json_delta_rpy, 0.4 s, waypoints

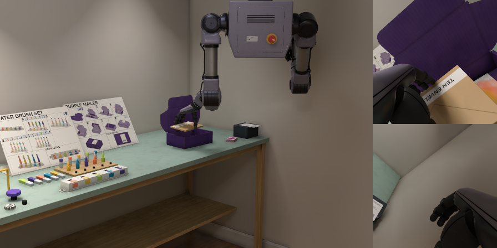R 523 -237 495, 37 -12 -92, 78 59 23, 47, tips 15 16 124, 23 77 125, 5 78 125, -14 78 121, -35 78 109. L 416 359 126, 7 10 -99, -58 -80 -12, 96, tips 15 14 122, 26 -109 123, 5 -109 123, -16 -108 121, -39 -99 105. Base. Camera -2403 185 693, 98 6 -19, 6 -100 0

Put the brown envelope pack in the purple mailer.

{"right": {"position": {"x": 0.1, "y": 0.1, "z": 0.1}, "rotation": {"roll": 0.1, "pitch": 0.0, "yaw": 0.0}, "thumb": {"thumb_x": 0.1, "thumb_y": -0.2, "thumb_z": 0.0}, "index": {"index_x": 0.2, "index_y": 0.1, "index_z": 0.0}, "ring": {"ring_x": -0.2, "ring_y": 0.1, "ring_z": 0.0}, "little": {"little_x": -0.1, "little_y": 0.1, "little_z": 0.0}}, "left": {"position": {"x": 55.1, "y": -24.6, "z": -4.8}, "rotation": {"roll": 0.0, "pitch": -0.2, "yaw": -5.1}, "grip": 0.97, "thumb": {"thumb_x": 0.1, "thumb_y": -22.0, "thumb_z": 4.0}, "index": {"index_x": 0.0, "index_y": 14.0, "index_z": 4.0}, "middle": {"middle_x": 0.0, "middle_y": 7.0, "middle_z": 1.0}, "ring": {"ring_x": -1.0, "ring_y": 2.9, "ring_z": 0.9}, "little": {"little_x": -0.3, "little_y": -0.7, "little_z": -0.4}}, "base": {"forward": -0.1, "left": 0.0, "turn_left": 0.0}}
